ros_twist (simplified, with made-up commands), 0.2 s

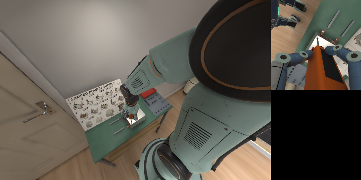R 279 26 226, 1 1 -100, 100 0 1, 33, tips 0 -15 144, 26 14 145, -25 13 145. Base. Camera 35 165 769, 56 -39 -73, -57 -82 0

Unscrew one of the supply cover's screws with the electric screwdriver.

twist: {linear: {x: 0.003, y: -0.029, z: 0.051}, angular: {x: 0.00, y: 0.00, z: 0.00}}
gripper: {position: 0.018}
thumb: {thumb_x: 0.000, thumb_y: 0.000, thumb_z: 0.000}
index: {index_x: 0.000, index_y: 0.000, index_z: 0.000}
middle: {middle_x: 0.000, middle_y: 0.000, middle_z: 0.000}
cmd_vel: {linear: {x: 0.000, y: 0.000}, angular: {z: 0.00}}
